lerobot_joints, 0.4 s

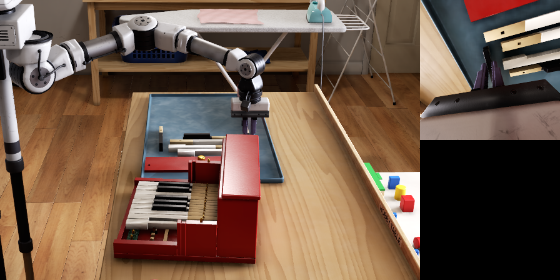R joints -34 103 105 71 73 80 -123, 867 -2 36, 1 0 -100, -100 3 -1, 10. Torso joints 601. Base. Camera 654 -1842 843, 5 91 -40, 100 -5 1
{"j1.pos": -34.3, "j2.pos": 102.7, "j3.pos": 105.2, "j4.pos": 71.5, "j5.pos": 73.0, "j6.pos": 79.6, "j7.pos": -122.6, "grip.pos": 9, "t1.pos": 600.7, "forward.pos": 0.0, "left.pos": 0.0, "turn_left.pos": 0.0}

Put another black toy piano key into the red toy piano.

{"j1.pos": -34.8, "j2.pos": 106.1, "j3.pos": 103.0, "j4.pos": 73.6, "j5.pos": 70.9, "j6.pos": 82.0, "j7.pos": -124.3, "grip.pos": 6, "t1.pos": 600.8, "forward.pos": 0.0, "left.pos": 0.0, "turn_left.pos": 0.0}
